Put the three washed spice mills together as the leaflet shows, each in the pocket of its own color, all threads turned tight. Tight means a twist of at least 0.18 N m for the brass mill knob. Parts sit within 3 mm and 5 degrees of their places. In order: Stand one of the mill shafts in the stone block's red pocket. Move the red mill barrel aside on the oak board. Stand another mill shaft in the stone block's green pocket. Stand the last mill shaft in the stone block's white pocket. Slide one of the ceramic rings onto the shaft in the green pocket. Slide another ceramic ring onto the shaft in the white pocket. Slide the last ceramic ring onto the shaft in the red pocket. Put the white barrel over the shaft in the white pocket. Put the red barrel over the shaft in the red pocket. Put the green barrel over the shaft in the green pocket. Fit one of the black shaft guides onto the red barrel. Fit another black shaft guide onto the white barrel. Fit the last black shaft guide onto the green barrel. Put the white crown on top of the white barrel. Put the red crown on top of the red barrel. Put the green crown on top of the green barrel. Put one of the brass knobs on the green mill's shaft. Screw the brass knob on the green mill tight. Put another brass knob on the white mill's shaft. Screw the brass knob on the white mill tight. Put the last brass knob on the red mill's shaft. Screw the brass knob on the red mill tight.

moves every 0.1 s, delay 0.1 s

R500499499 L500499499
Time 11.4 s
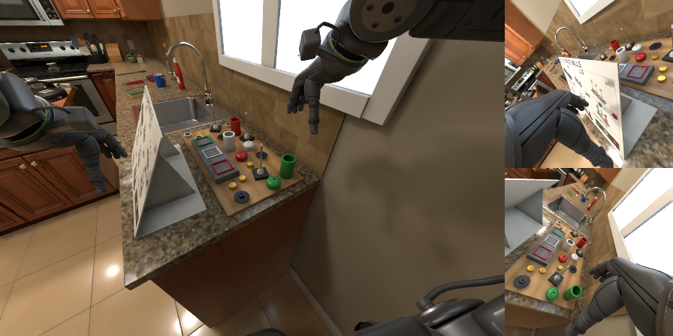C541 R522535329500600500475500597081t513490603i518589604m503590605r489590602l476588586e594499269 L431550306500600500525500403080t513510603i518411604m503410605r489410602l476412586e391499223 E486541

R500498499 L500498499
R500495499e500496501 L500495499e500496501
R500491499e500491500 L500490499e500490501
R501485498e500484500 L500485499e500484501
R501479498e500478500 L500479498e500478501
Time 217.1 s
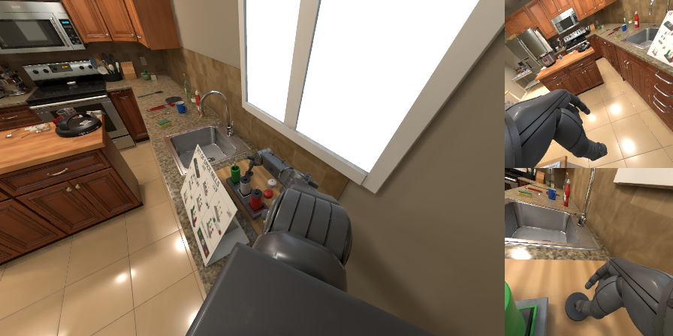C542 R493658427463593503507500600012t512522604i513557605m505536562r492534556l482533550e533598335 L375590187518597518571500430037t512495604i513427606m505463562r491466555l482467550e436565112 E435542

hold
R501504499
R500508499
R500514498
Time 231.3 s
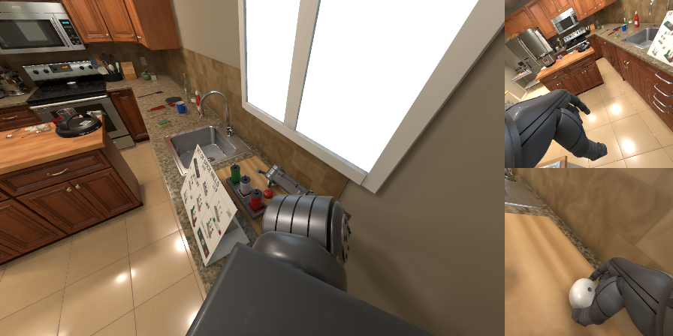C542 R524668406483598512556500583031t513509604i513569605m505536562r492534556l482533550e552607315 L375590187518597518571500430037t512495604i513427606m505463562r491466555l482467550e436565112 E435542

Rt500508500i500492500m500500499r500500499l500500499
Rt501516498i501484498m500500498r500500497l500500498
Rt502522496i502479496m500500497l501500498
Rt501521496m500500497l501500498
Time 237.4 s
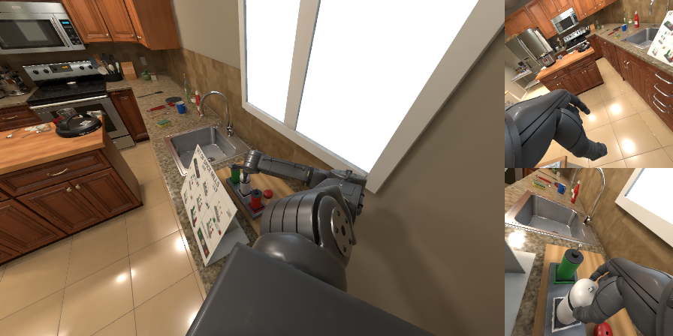C542 R488637387481598500507501600028t513512604i513567605m505538552r491535547l482535543e561588326 L375590187518597518571500430037t512495604i513427606m505463562r491466555l482467550e436565112 E435542

R501500499t501520496i502480496r500501500
Rt500509499i501491499
Rt500499500i500501500r500499500
Rt500499500r500499500
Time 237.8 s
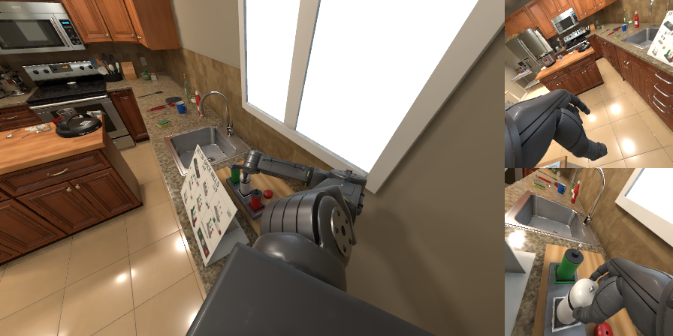C542 R488637387481598500507501600029t513511604i513567605m505538552r492536547l482535543e561588326 L375590187518597518571500430037t512495604i513427606m505463562r491466555l482467550e436565112 E435542

Rt500499500i500501500
Rt500498500i500502500
Rt500497500i500504500
Rt500496500i500504500m500499504r500499503l500500502
Ri500502500m500499505l500499503
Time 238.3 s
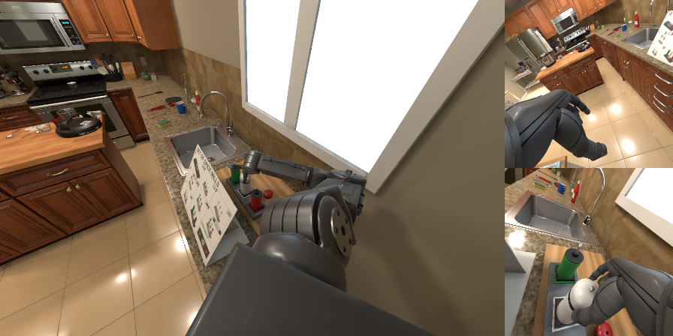C542 R488637387481598500507501600035t513507605i513571605m506538552r492535547l482535543e561588326 L375590187518597518571500430037t512495604i513427606m505463562r491466555l482467550e436565112 E435542

Rt500499500m500500505r500501504l500500504
Rm500500505r500500505l500499503
Rm500500505l500500502
Rm500499504
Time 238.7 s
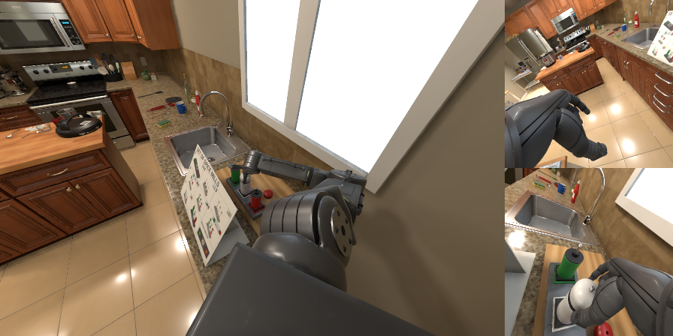C542 R488637387481598500507501600037t513506605i513573605m506537559r492534553l482534547e561588326 L375590187518597518571500430037t512495604i513427606m505463562r491466555l482467550e436565112 E435542

Rr500500502l500500501
Rl500500501
hold
Rl501499502
R501497499
R501491499
R503487499
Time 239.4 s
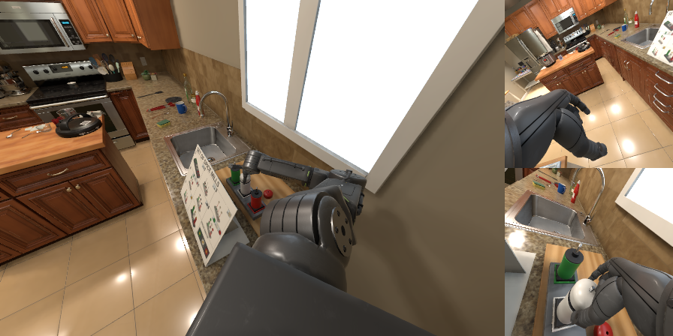C542 R488637387481598500507501600036t513506605i513573605m506536562r492534556l482533550e561588326 L375590187518597518571500430037t512495604i513427606m505463562r491466555l482467550e436565112 E435542

R508490500500499500500
R515500500500497500500
R527515500500495500500e517501483
R538528500501493501500e522502475
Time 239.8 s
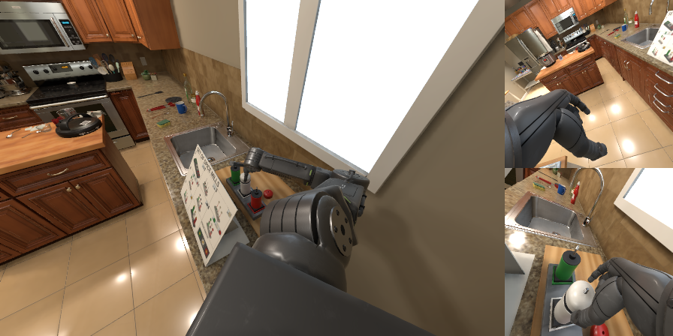C542 R490635387481598500506501600036t513506605i513573605m506536562r492534556l482533550e563587325 L375590187518597518571500430037t512495604i513427606m505463562r491466555l482467550e436565112 E435542

R548538500501492501500
R553542500501492501500e521509465
R553543500501492501500e517510467
R548540500501492501500e512509473
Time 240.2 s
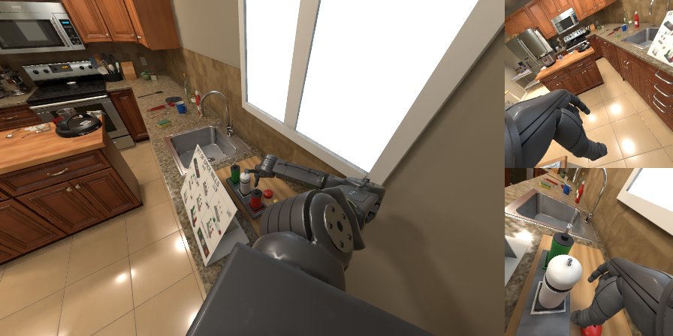C542 R503645387480598499498501600036t513506605i513573605m506536562r492534556l482533550e569588316 L375590187518597518571500430037t512495604i513427606m505463562r491466555l482467550e436565112 E435542

R538532500501494501500e507508480
R527522500501496500500e503508485
R516512500500498500500e501507490
hold
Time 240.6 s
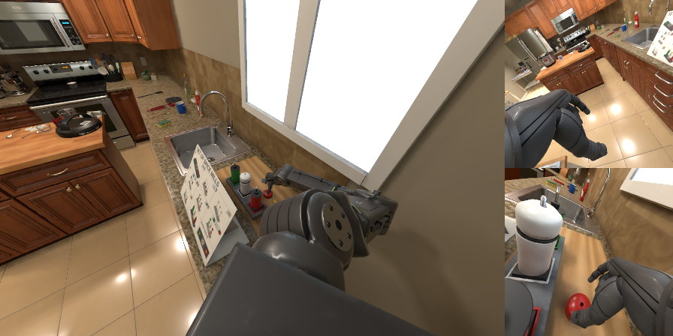C542 R516656387479598498491500600036t513506605i513573605m506536562r492534556l482533550e572591309 L375590187518597518571500430037t512495604i513427606m505463562r491466555l482467550e436565112 E435542

hold
hold
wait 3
R499500500
hold
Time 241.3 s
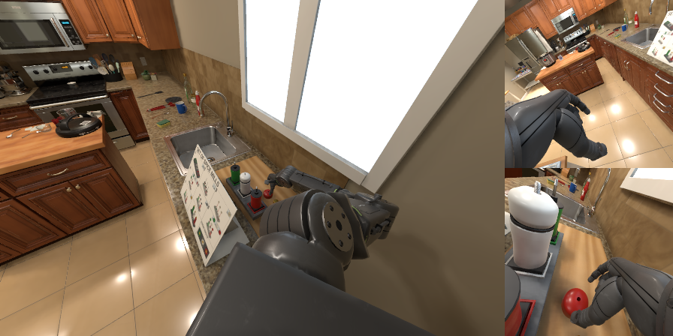C542 R518657387480598498490500599036t513506605i513573605m506536562r492534556l482533550e572592308 L375590187518597518571500430037t512495604i513427606m505463562r491466555l482467550e436565112 E435542

hold
hold
R501505499
R500511499
R501519499
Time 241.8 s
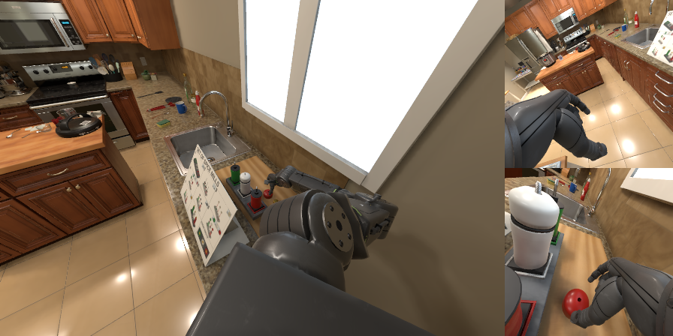C542 R517658387480598498490500599036t513506605i513573605m506536562r492534556l482533550e572592308 L375590187518597518571500430037t512495604i513427606m505463562r491466555l482467550e436565112 E435542

R500524499
R500524499
R500520499
R501512499
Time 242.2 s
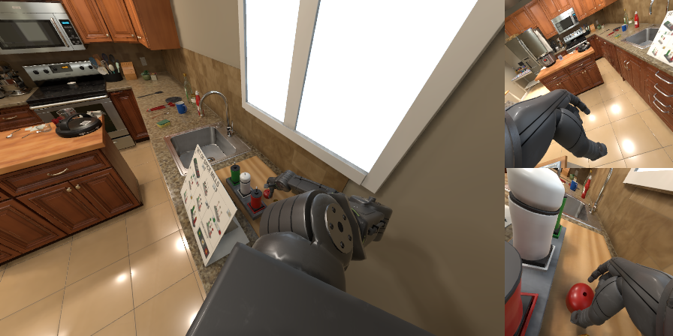C542 R517664387480598498490500599036t513506605i513573605m506536562r492534556l482533550e570596308 L375590187518597518571500430037t512495604i513427606m505463562r491466555l482467550e436565112 E435542

hold
hold
hold
hold
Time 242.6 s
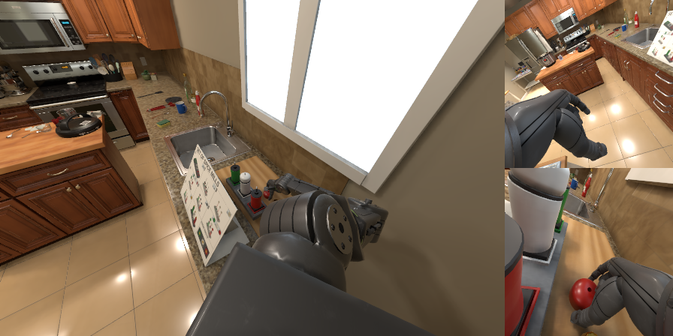C542 R517667387480598498490500599036t513506605i513573605m506536562r492534556l482533550e569597308 L375590187518597518571500430037t512495604i513427606m505463562r491466555l482467550e436565112 E435542

R500500500t500505500i500495500
hold
Ri500495500
Rt500504500i500495500
hold
